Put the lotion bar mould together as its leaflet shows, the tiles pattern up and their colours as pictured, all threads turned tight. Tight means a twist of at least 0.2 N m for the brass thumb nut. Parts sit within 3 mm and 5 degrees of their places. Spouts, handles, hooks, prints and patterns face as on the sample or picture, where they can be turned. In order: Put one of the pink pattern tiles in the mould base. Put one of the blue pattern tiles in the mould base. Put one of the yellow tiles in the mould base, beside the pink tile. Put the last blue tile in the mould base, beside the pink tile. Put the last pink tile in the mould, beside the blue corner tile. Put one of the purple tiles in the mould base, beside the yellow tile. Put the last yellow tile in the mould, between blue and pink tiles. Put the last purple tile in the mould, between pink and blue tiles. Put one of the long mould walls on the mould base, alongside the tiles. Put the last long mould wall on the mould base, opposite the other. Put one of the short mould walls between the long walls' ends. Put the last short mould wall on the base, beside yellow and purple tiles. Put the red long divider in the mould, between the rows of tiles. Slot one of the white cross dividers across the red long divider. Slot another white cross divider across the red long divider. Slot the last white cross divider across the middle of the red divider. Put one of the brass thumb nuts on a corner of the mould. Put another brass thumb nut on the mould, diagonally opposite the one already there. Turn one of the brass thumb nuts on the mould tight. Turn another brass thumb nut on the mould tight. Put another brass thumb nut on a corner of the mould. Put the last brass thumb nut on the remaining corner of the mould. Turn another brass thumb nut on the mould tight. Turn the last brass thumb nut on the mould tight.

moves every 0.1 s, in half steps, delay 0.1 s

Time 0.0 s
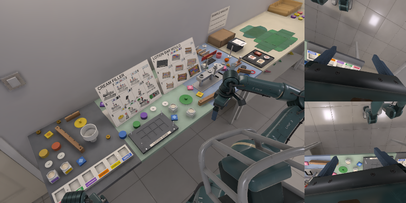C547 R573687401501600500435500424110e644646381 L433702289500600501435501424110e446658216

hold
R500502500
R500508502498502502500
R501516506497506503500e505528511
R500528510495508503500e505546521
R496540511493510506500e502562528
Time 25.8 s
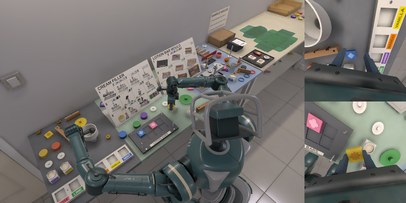C547 R513740455500600500495500600043e586698468 L385743376500600500553500415055e433685319

R427504443500426500500 L451528476500476502500
R432510446500430500500 L470530486500486502500
R447526457500444500500 L488524494
R462540470500460502500 L498516500500498500500
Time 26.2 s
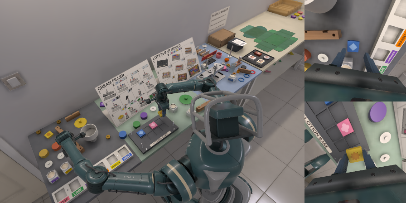C547 R499743444500600500446500584043e570699464 L378749373500600500563500422055e432688321

R479546482500476502500 L500508500
R490544494
R498534498500498500500
R500518500
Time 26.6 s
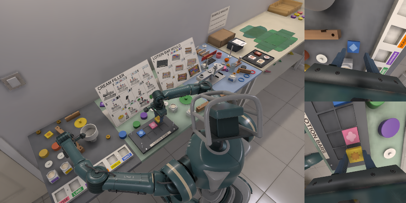C547 R496752441500600500437500578043e568703463 L378750373500600500564500423055e432689321

hold
hold
R500500500
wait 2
R500502500 L498504502500496500500
R500506500 L499510504500492500500
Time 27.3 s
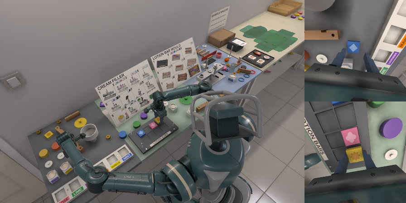C547 R496753441500600500437499578043e568704463 L378750373500600500564500423055e432689321

R500512500 L497518505500488500500
R500516500 L497524505500486500500
R500516502 L497530505500486500500
R500514502 L497534505500488500500
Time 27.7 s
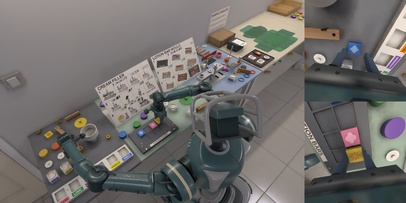C547 R496756441500600500437500578043e568705463 L377754374500600500571500429055e432691323

R500510500 L498530502
R500506500 L500522502500498500500
L500514500
R500502500 L500508500
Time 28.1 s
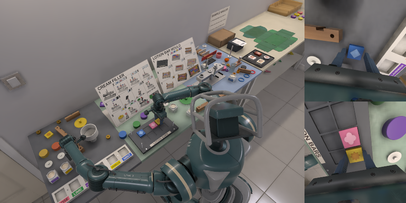C547 R496758441499600500437499578043e568706463 L377760374500600500574500432055e432693324

L500504500
hold
hold
R500502500500500500510 L500500500500500500491
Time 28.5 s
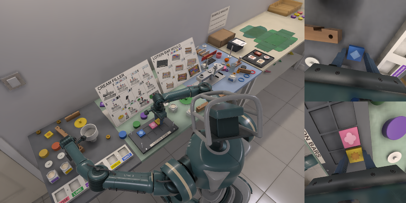C547 R496758441499600500437500578043e568706463 L377761374500600500574500432055e432694324

R500502500500500500505
hold
L500500500500500500491
hold
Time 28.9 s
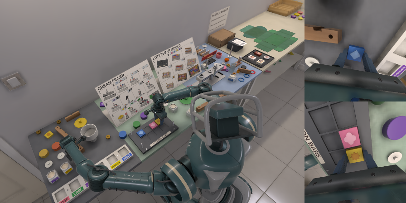C547 R496758441500600500437500578048e568706463 L377761374500600500574500432044e432694324

hold
hold
L500500500500500500491
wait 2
R500486500 L500490500
R500472500 L502476502
R505452497500498500500 L509454502
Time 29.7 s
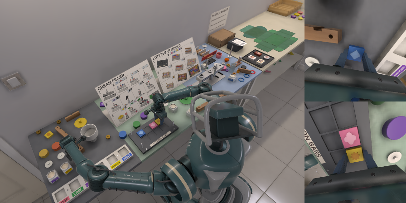C547 R496756441499600500437500578048e568705463 L377759374500600500574500432043e432693324

R511436495500496500500 L516438500
R529430491500490500500 L530432503500496500500e507462476
R548432487500482500500 L545436510500492500500
R568442482500474500500 L564450520500484500500
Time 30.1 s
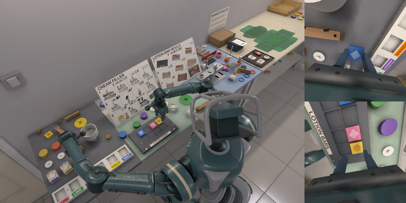C547 R501742440499600500433499574048e572698464 L382746375499600500575501434043e433685319

R581452477500468498500e563464516 L576468528500478500500
R589456476500464498500e571452513 L584484534500472500500
R591460475500464498500 L591496539500466500500
R585462476500468498500e565474506 L594500542500464498500
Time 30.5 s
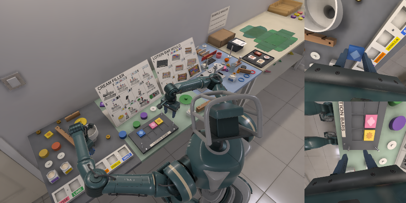C547 R519731435499600500417499555048e587690467 L399740382499600500586501449043e434682315

R573468479500472498500e560468501 L594500542500466498500
R552476484498480498500e545474498 L594500542500466500500
R533486490498488498500 L596500542500464500500
R514494497500494498500 L593500540502464498500e507478529
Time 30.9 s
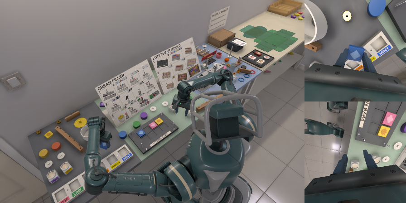C547 R533725431500600500408500539048e597685467 L420740392499600500596501473043e435678319

L593500540502464498500e508474537
R500500498500500500500 L593500540500464500500
R500500500 L592500543500466500500
L594500542500466500500
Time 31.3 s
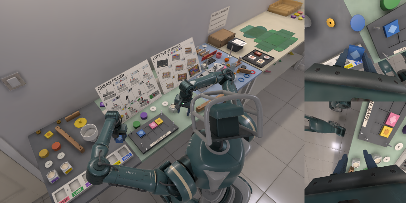C547 R534724431500600500407500537048e597685467 L441740401499600500600501500043e437673329

L594500542502464500500
L591500541502464500500e526474560
L593500540500464498500e531472565
L594500542500466500500e533476564
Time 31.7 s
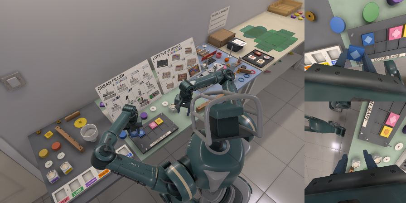C547 R534724431500600500407500538048e597685467 L462740411499600500596501527043e443667342

L594500542502466500500e540478567
L591502541502466500500
L587506538500466500500
L571520531500472498500
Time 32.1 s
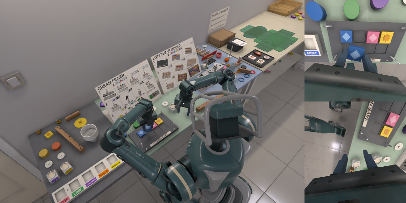C547 R534724431500600500407500538048e597685467 L483741420499600501586500551043e452663357

L553536525502480498500
L532544513500488500500
L515546505500494500500
L505534503
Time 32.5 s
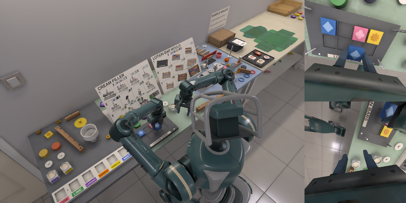C547 R534724431500600500407500538048e597685467 L493749425500600500578500562043e456666366

L500520500
L500508500
hold
hold
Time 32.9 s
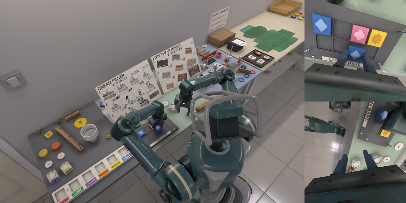C547 R534724431500600500407500538048e597685467 L493753425500600500578500563043e456667367

L498502500
L498506500
L498510502
L498514502
L498516500
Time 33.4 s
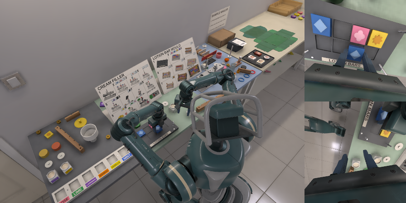C547 R534724431500600500407500538048e597685467 L493754425500600500578500563043e456669367

L500514500
L500510500
L500506500
hold
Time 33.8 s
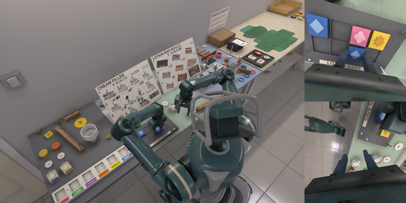C547 R534724431500600500407500538048e597685467 L493757425500600500578500562043e456670368

hold
L500500500
hold
L500500500500500500510
L500500500500500500505
hold
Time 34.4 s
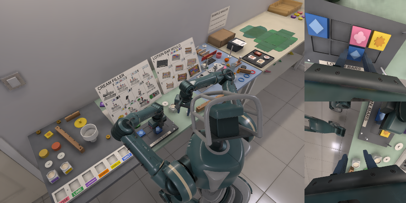C547 R534724431500600500407500538048e597685467 L493757425500600500578500563051e456670368

hold
hold
hold
L500492500
L500480500
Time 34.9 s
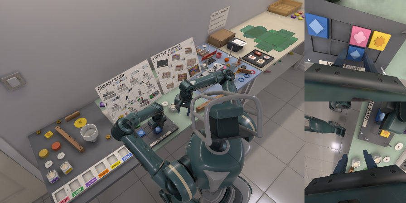C547 R534724431500600500407500538048e597685467 L493757425500600500578500562048e456670368

L500466500
L500456500
L500452500e505472487
L500452500
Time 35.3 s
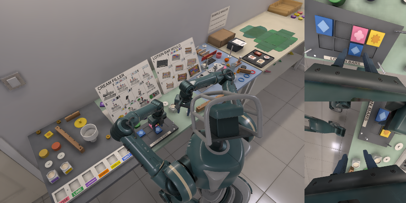C547 R534724431500600500407500538048e597685467 L493748425500600501578500563048e457665365

L500464500
L498478500
L498488500
hold
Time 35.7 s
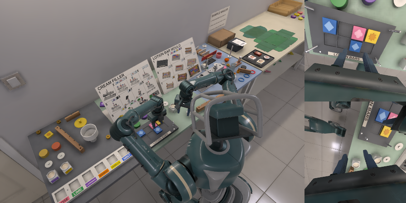C547 R534724431500600500407500538048e597685467 L493742425500600500578500563048e457662364

hold
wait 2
B502497500
B504492500
B507488500
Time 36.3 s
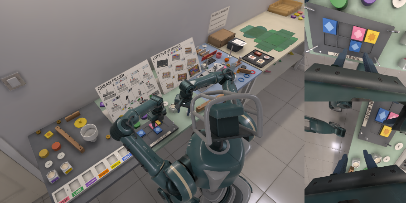C547 R535724432500600500407500538048e598685469 L493742427500600501578500563048e457662365

B510485500
B512481500
B513478501
B515475501
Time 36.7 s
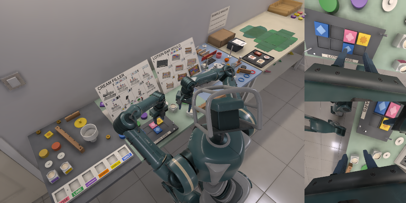C547 R538724441500600500407500537048e601685478 L497742436500600500578500563048e461662374

B517472500
B518469500
B519467500
B521466501
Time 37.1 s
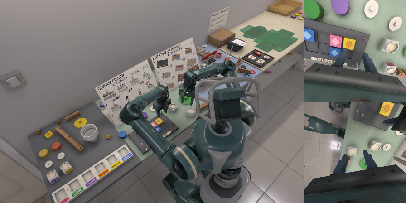C547 R544724456500600500407500537048e607685493 L502742450500600501578500563048e467662389

B522465501
B522464500
B522463500
B522463501
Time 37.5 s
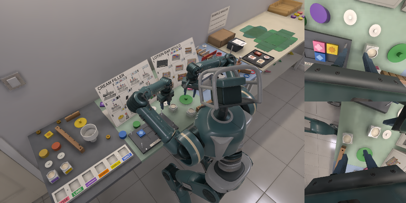C547 R550724474500600500407500537048e613685511 L509742468500600500578500563048e473662406

B522463501
B522464500
B522465500
B521466500
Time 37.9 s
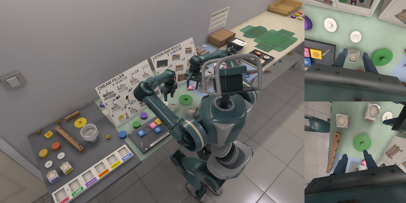C547 R557724491500600500407500537048e620685528 L515742486500600500578500563048e480662424

B519468501
B518470501
B516473500
B515476500
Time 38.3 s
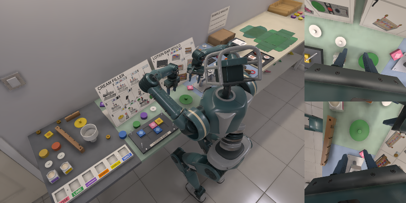C547 R562724506500600500407500537048e625685543 L521742500500600500578500563048e485662438

B513479500
L500500500 B511482500
B508485500
B506490500
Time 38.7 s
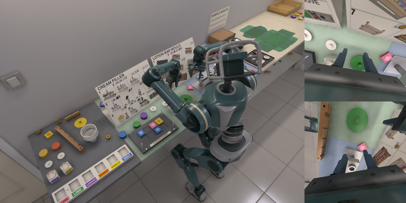C547 R566724515500600500407500537048e629685552 L524742509500600500578500563048e489662448

B504494500
hold
hold
hold
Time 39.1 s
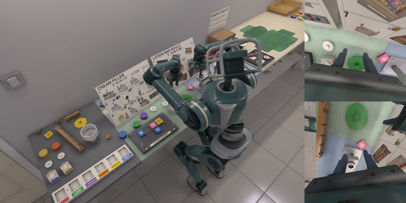C547 R566724517500600500407500537048e629685554 L525742511500600500578500563048e489662449

R502500510500502500507 L500500500500500500507
R506498525500504500500 L500500502500502500500
R511496547500506500500 L505500503500508500500
R515494566500510500500 L511502504500518500500
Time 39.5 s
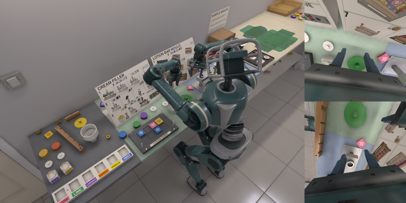C547 R567724522500600500408500540055e633686554 L525742511500600500579500561055e489663450

R519494582500514500500 L520502508500536500500
R521494594500516500500 L529502512500552500500
R523492599500516500500e545490492 L539504516500564500500
R523492599500516500500e541484491 L543506519500574500500
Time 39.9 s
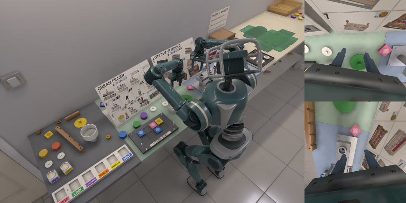C547 R571722543500600499413500550055e643687554 L531742514500600500596500528055e491666454

R526492597502520500500 L543506519500578500500
R530498596502524500500 L543504519500578500500
R537506592502534502500 L545504518500578500500
R547514588502544500500 L545506518500578500500
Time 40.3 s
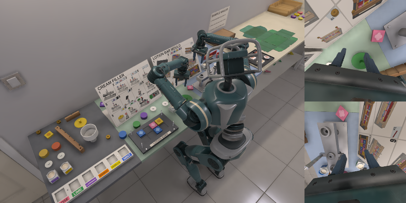C547 R578722564500600500425500566055e649688552 L541744518500600500595500468055e495671462

R553520580500552500500 L543506519500578500500
R558524575500558500500 L543504519500578500500e527518529
R562528574502562500500 L545504518502578500500e529514526
R562530572502562500500 L543506517502578500500e528516524
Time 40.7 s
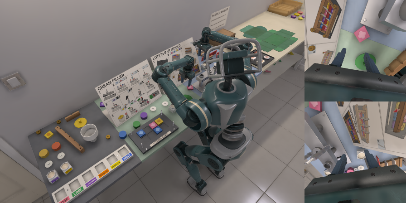C547 R591727582500600500460500592055e656691551 L551745522499600501560501420055e501675468

R559532571500560500500 L541508517500572500500
R553534570500556500500 L537512516500564500500
R535534570502544500500 L527514512500550500500
R510534570502528500500 L518516508500534500500
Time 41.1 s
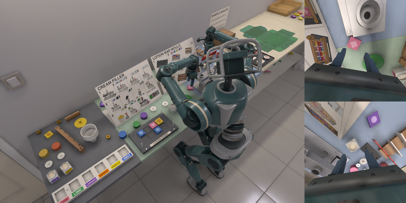C547 R602735598500600500501500600055e658694551 L559747526499600501515501401055e507680473

R481536568502506500500 L509514504500518500500
R459536563502488500500e425496521 L504510501
R438530551500468500500e410500519 L500506500
R425522540500454502500e403504514
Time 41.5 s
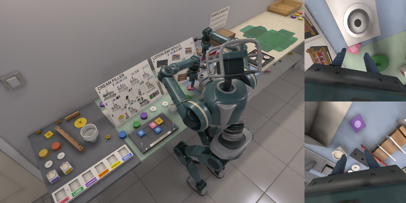C547 R594742611500600500495500600055e643694555 L561750526499600501507501400055e508681474

R424522526502450502500
R432518516502452500500
R451520509502466500500
R470522503502480502500
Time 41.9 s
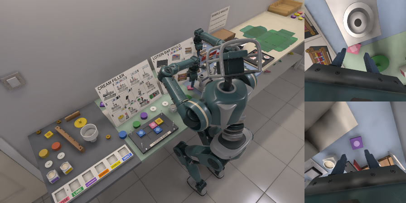C547 R580747616500600500463500593055e625696555 L560750526499600501508501400055e508681474

R486518501500490502500
R496510501
R500506500
hold
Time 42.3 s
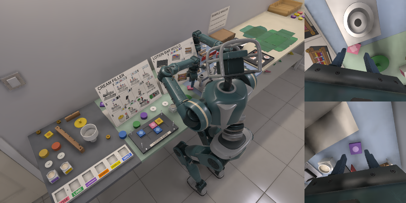C547 R579750616499600500459499591055e624697555 L561750526499600501508501400055e508681474

hold
hold
R498506500500502500500
R496514501500506500500
R496524501500508500500
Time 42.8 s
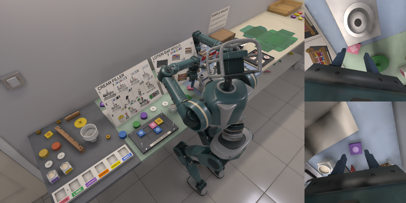C547 R578751616499600500461499592055e623698555 L561750526499600501508501400055e508681474

R496532501500508500500
R498534502500506500500
R498532500
R498522500502502500500
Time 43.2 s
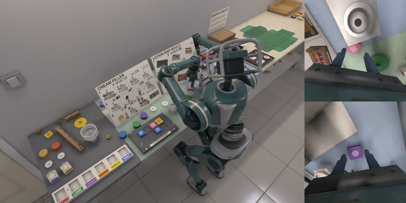C547 R578758616499600500465499594055e623701555 L561750526499600501508501400055e508681474

R500512500
R502506500
R500502500
hold
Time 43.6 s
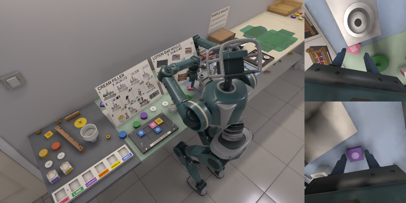C547 R578760616499600501466499594055e623702555 L561750526499600501508501400055e508681474

hold
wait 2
R500500500500500500491
hold
R500500500500500500491
